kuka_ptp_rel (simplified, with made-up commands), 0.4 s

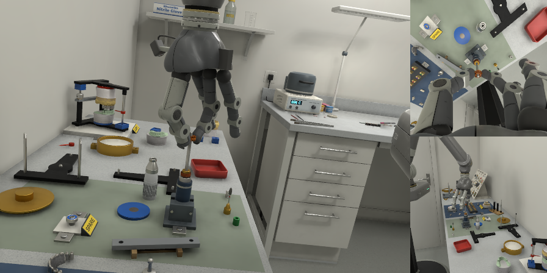R joints 9 18 7 125 -21 45 104, 480 -35 1030, -2 -7 -100, -34 -94 7, 11, tips 0 -20 175, 30 95 176, 0 15 177, -30 95 176. Torso joints 852. Camera 293 502 1181, 28 -92 -26, -94 -32 13

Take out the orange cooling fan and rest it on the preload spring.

PTP_REL {A1 0.02, A2 -0.27, A3 0.00, A4 0.01, A5 0.02, A6 0.29, A7 -0.20}
GRIP(0.0)
